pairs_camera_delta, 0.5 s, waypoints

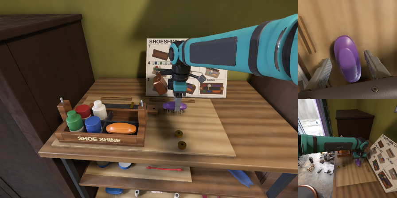R 124 19 675, 1 83 56, -8 56 -83, 66. Camera 1245, -1 -83 -55

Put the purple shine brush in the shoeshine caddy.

position x=+0 y=+0 z=+0 rotation rx=-0.1 ry=-0.2 rz=-0.2 grip=-32
